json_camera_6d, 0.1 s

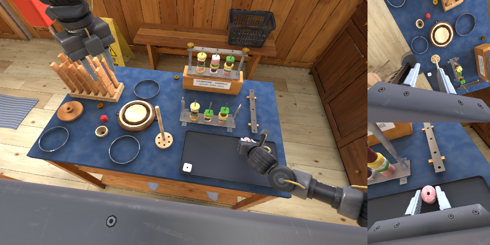R 294 88 806, 11 -22 97, 99 13 -8, 35. L -227 -144 484, 0 53 85, 71 -59 37, 44. Base. Head 7 58. Camera 756, 0 -53 -85
{"right": {"position": [0.294, 0.088, 0.806], "rotation": [0.109, -0.967, -0.230, 0.988, 0.129, -0.078], "gripper": 0.035}, "left": {"position": [-0.227, -0.144, 0.484], "rotation": [-0.701, -0.605, 0.378, 0.713, -0.594, 0.372], "gripper": 0.044}, "base": [0.000, 0.000, 0.000], "head": [0.122, 1.012]}

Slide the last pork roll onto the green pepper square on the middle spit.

{"right": {"position": [0.293, 0.086, 0.800], "rotation": [0.108, -0.967, -0.229, 0.989, 0.129, -0.079], "gripper": 0.032}, "left": {"position": [-0.227, -0.144, 0.485], "rotation": [-0.701, -0.605, 0.378, 0.713, -0.594, 0.372], "gripper": 0.044}, "base": [0.000, 0.000, 0.000], "head": [0.121, 1.012]}
